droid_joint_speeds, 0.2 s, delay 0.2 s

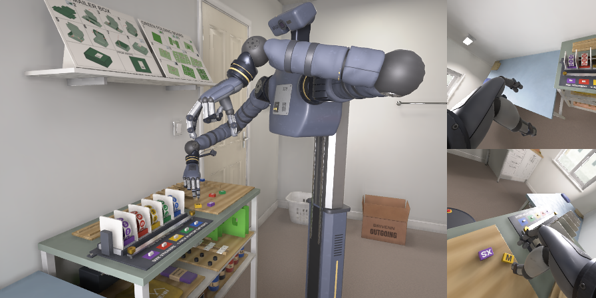R joints 16 56 -42 99 87 -54 -59, 406 -250 76, -4 1 -100, 25 97 0, 40, tips 15 19 124, 24 74 125, 6 74 125, -10 40 66, -21 39 59. L joints 90 79 -76 124 72 -75 46, 481 328 415, 0 0 -100, -100 0 0, 90, tips 15 6 124, 24 -99 125, 7 -99 125, -10 -40 66, -21 -39 60. Torso joints 901. Base. Camera 678 1040 492, -29 -94 -16, -95 30 0

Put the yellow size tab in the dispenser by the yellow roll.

[-0.01, -0.06, -0.02, -0.12, 0.05, -0.03, -0.29, 0.58, 0.000, 0.000, 0.000, 0.000, 0.000, 0.000, 0.000, 0.000, 0.000, 0.000, 0.000, 0.000, 0.000, 0.000, 0.000, 0.00, 0.00, 0.00, 0.00, 0.00, 0.00, 0.00, 0.06, 0.000, 0.000, 0.000, 0.000, 0.000, 0.000, 0.000, 0.000, 0.000, 0.000, 0.000, 0.000, 0.000, 0.000, 0.000, 0.000, 0.000, 0.000, 0.00]
